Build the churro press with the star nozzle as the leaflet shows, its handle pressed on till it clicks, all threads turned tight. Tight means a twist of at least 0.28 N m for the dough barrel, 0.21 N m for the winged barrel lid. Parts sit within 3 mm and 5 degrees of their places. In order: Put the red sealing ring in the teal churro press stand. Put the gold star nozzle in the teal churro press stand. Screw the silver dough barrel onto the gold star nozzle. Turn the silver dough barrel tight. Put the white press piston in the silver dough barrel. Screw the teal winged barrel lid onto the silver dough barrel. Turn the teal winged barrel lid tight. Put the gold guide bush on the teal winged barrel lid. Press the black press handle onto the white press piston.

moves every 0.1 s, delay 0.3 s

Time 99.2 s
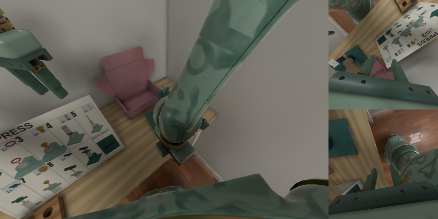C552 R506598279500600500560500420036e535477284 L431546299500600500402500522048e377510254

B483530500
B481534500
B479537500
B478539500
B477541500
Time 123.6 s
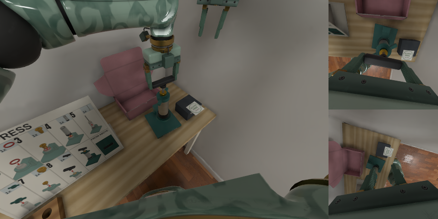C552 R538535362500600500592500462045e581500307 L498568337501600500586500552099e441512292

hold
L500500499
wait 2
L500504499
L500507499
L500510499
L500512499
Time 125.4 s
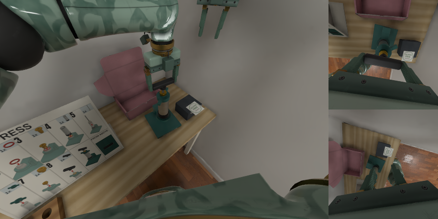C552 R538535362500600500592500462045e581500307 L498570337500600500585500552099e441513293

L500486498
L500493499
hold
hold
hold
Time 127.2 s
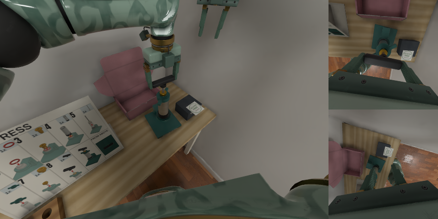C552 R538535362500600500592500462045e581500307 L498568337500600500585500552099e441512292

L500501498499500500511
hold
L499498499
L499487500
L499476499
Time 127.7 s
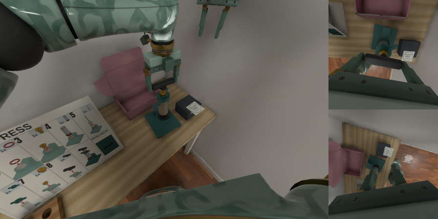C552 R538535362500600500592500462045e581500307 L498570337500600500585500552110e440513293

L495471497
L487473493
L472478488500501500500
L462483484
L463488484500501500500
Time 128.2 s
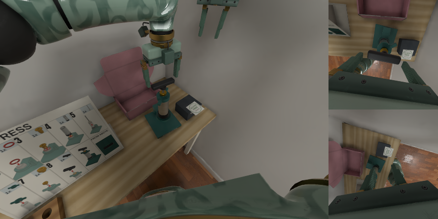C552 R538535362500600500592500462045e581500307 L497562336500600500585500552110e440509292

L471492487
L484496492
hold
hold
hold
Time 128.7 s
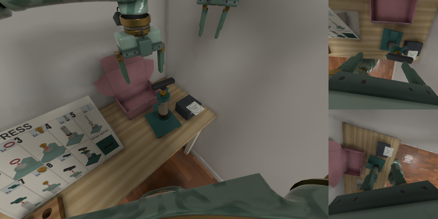C552 R538535362500600500592500462045e581500307 L482554330501600501586499551110e424503287

hold
hold
hold
hold
hold
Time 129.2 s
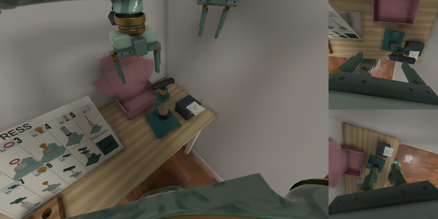C552 R538535362500600500592500462045e581500307 L480554329500600500586500551110e422503286

hold
hold
hold
hold
hold
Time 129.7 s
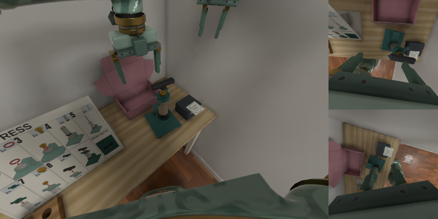C552 R538535362500600500592500462045e581500307 L480554329500600500586500551110e422503286

done
